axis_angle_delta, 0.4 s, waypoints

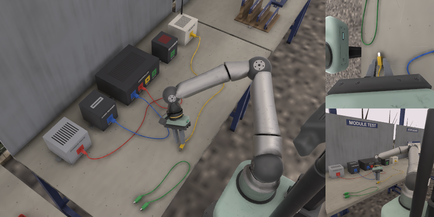R 406 8 41, -41 27 -87, 91 12 -39, 19. Camera 73 654 1217, 34 -51 -79, -83 -56 1

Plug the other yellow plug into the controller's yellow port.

position: 0.1 0.1 -1.6; rotation: -0.21 0.98 0.02 2.7
